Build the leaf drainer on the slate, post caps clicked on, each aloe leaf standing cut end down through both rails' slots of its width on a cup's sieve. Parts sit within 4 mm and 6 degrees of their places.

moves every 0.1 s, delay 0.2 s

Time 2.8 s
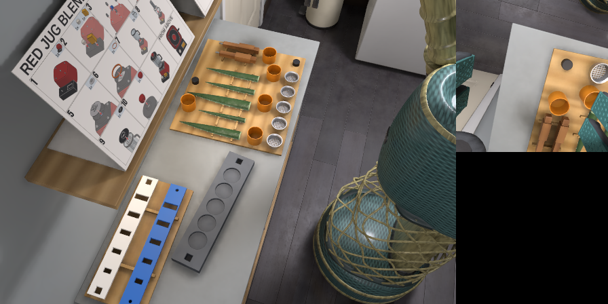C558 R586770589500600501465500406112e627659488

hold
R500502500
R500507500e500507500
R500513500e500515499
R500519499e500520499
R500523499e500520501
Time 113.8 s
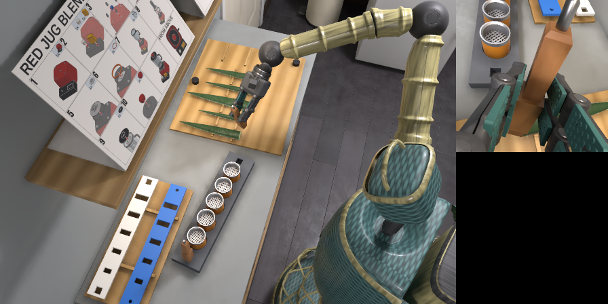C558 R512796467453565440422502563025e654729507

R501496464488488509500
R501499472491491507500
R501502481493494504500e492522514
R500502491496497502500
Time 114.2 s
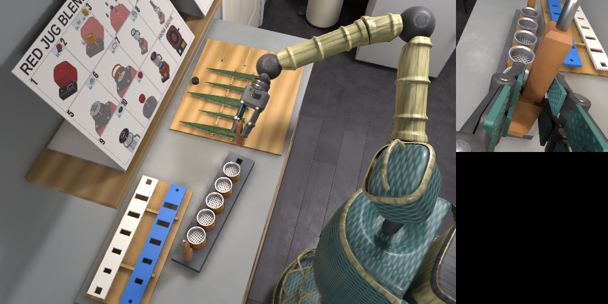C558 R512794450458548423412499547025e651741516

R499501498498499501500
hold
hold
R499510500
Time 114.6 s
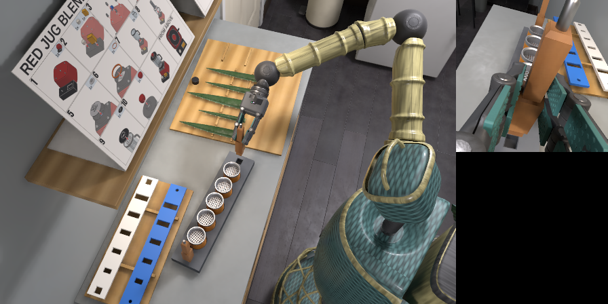C558 R513795446460543419410499544025e649745518

R499519500
R498524500501499500500
R499524500
R499519500
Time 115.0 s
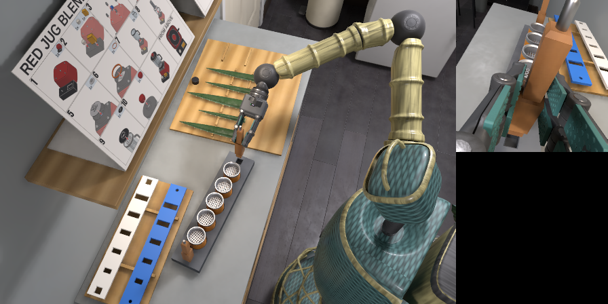C558 R512800446460543419410499543025e647747520

R500515500
R500513500
R500512500
R499513500e498508504
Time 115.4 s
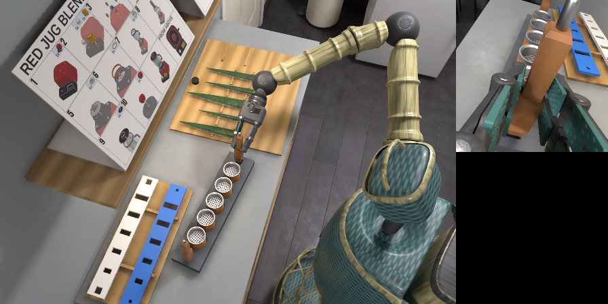C558 R512809446461543419410498543025e645750521

R499512500
R499507500
hold
hold
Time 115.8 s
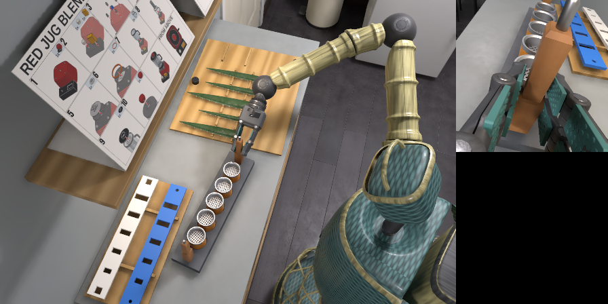C558 R512814446461543419410499543025e644752522

R499501500500501500526
hold
hold
hold
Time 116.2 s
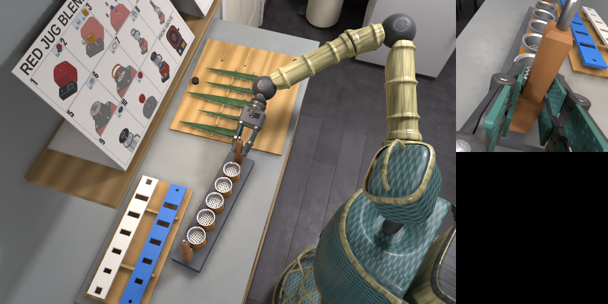C558 R512814447460543419410499544033e644752522

hold
hold
hold
hold
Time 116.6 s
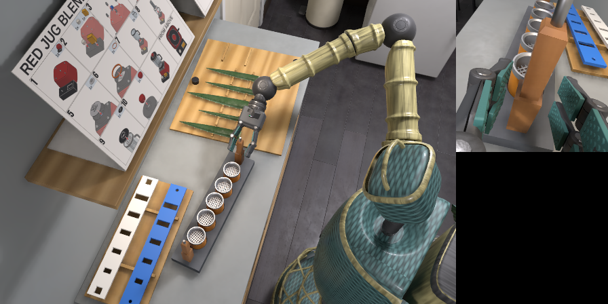C558 R512814447460543419410499544051e644752522

hold
R504492510
R510483521
R514474529
R512468529500499500503
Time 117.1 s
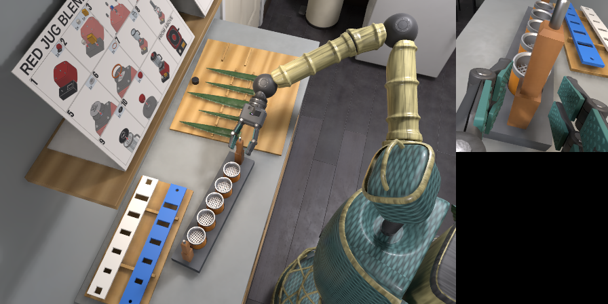C558 R513812450460543419410499544051e646752522

R502461512e512490494
R491458490500500499504e495482491
R482463472501498499500e479476489
R477472463502495500500e467476488
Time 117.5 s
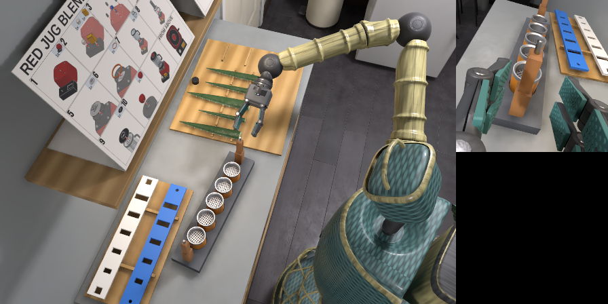C558 R515794457461543419410499543058e654747519

R476481464503490501500e458480489
R478488470504486502503
R482495477505484502500
R485499482506482503500
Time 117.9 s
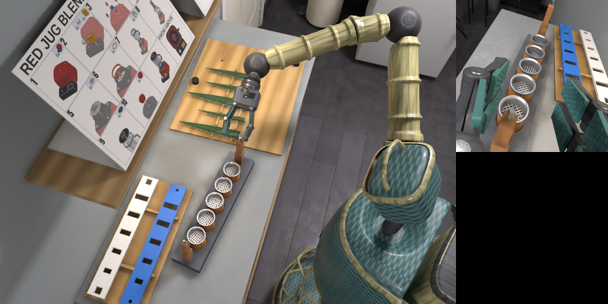C558 R506785442472547417405496530061e637737514

R487500484506482503500
R487500484506482503503
R487501485506483503500
R487501485506483503500
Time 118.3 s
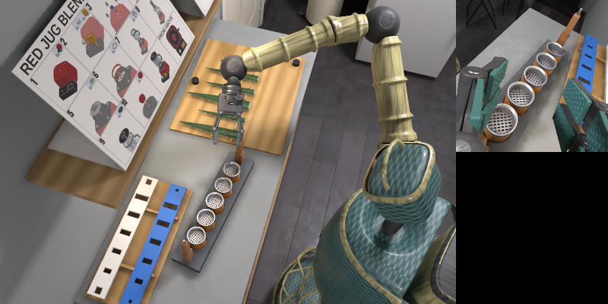C558 R499784435493555417400491502064e618734509

R487501485506483502500e460499485
R487500485506483502500
R487500486505483503500
R487499486506482503504
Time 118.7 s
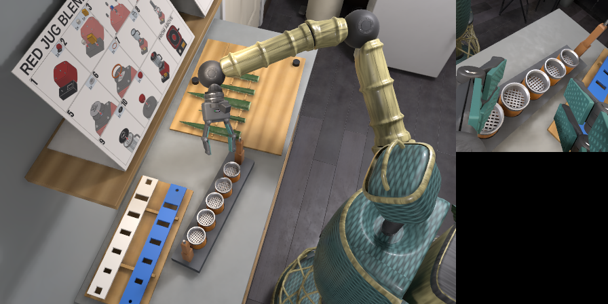C558 R493785428512563423404489475064e600733502

R487501485506482503500
R486502484506483503500
R486502486505483503500
R486501486505483504500
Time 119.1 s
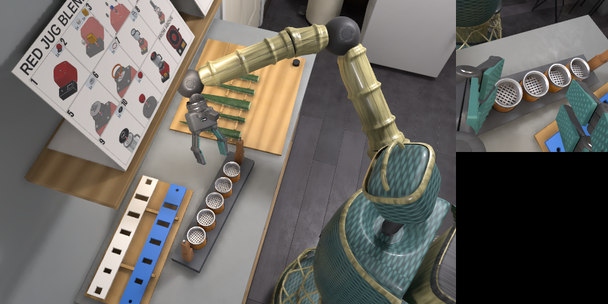C558 R487785422529571436415488449068e584731492

R485502485505482504500e468503477
R485503485505482504503
R484504486504483504500
R484503486503483505500
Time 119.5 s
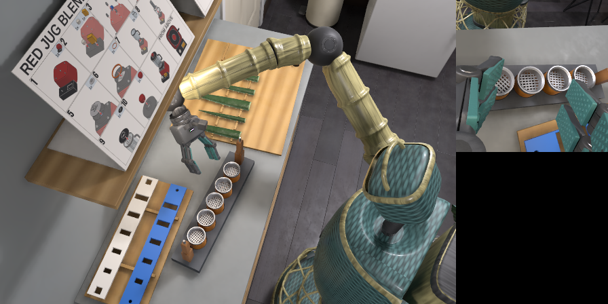C558 R480786416540577451433488427069e570732482

R483504486503482505500
R482505486503482505500
R482505486503482506500e476506477
R483504486502483506500
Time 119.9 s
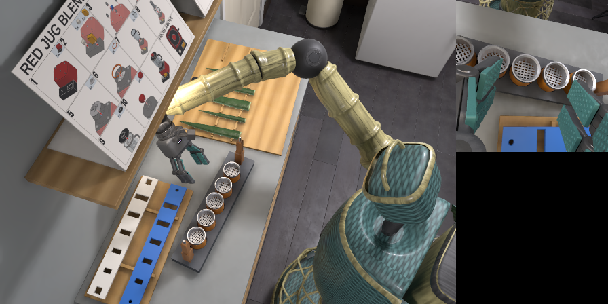C558 R474787411545582465453489413071e561733474

R482505486501483506503
R481507486501482506500
R481507486501482506500
R481506487500483506500
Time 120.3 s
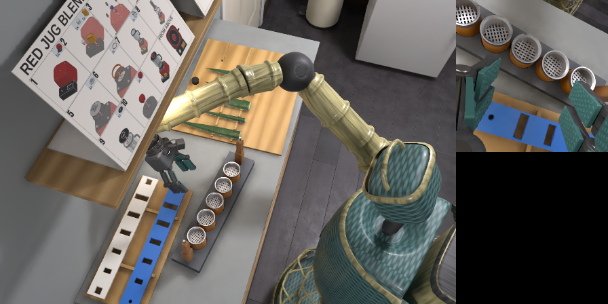C558 R464790404545587482483488402074e548737461

R480507487500483507500e484510482
R480508487499482507500
R479509487498482506500
R479508487498483507500
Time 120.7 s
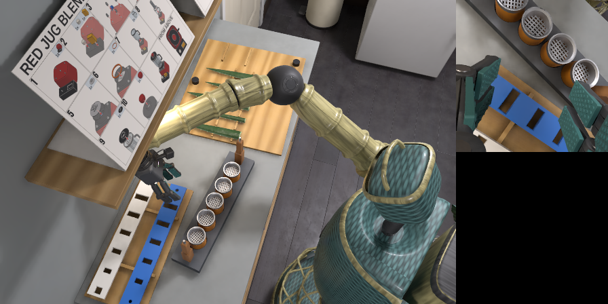C558 R455793399540592493512488401074e541741452

R479509487498483507500
R479509488498483507500
R479510488497483507500
R479510488497483507500e489512489
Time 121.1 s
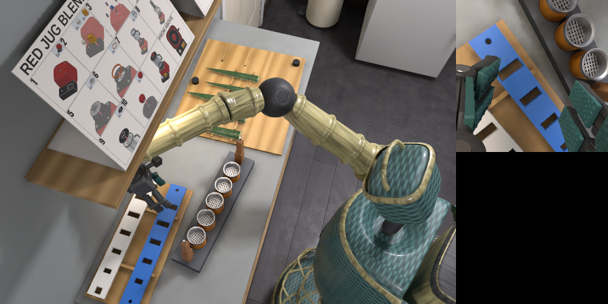C558 R445797393531595501539488409074e535745444

R478509488497483507500e489513489
R478510487496483506500
R479510487496483507500
R479509488497483507500
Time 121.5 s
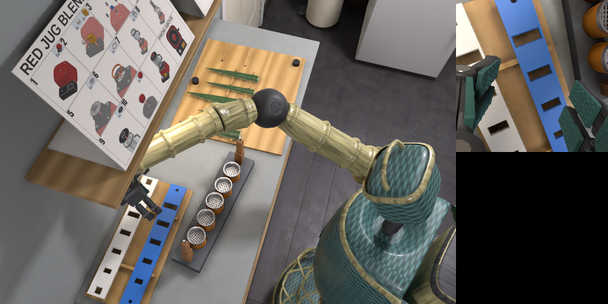C558 R435801388522598503562488423074e530750439

R479509488497483507500
R478510487496483507503
R478510487496482507500
R479509488497483507500e491514492
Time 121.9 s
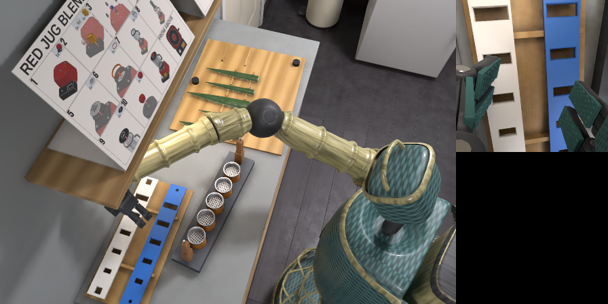C558 R427805384512599503579492440074e527753435

R479512488497483506500
R481516489497485506500
R489521493498491504500
R496522498
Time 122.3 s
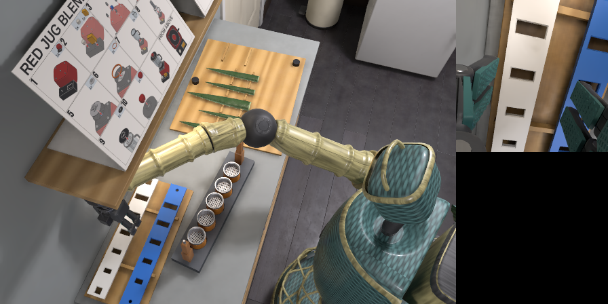C558 R416811378502600501594499466077e523761430

R499515500
hold
hold
hold
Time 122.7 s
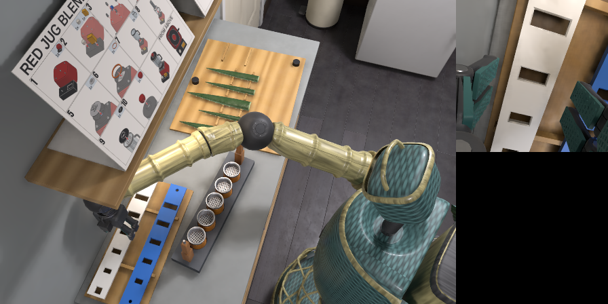C558 R415817377500600500595500468077e522763430

R501513502500499500493
R501525503e499512511
R501528503
R500523501
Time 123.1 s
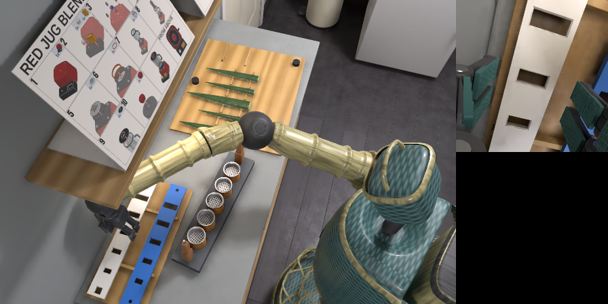C558 R415823378500600500595500469070e521766433

R501513499
R501504500
hold
R500499500500500500479
